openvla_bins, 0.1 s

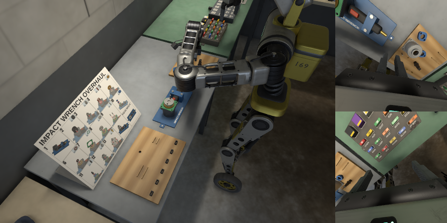R 376 -594 1383, 0 62 79, 81 -46 36, 110. L 113 -232 1140, 0 62 78, 2 -78 62, 20. Base. Camera 911, 0 -62 -79

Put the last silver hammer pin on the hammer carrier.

128 128 128 128 128 128 255 137 118 139 128 133 134 46 128 128 128
